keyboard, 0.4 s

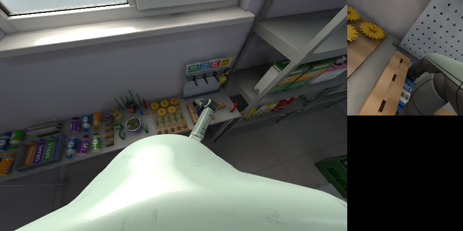R 198 840 541, 0 100 0, -18 0 98, 112, tips 19 -10 148, 31 122 150, 8 122 150, -14 49 79. Base. Camera 1679, 0 87 50, 100 0 0

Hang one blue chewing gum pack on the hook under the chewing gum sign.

> x13 thumb 0 7 0 index 0 -5 0 middle 0 -7 0
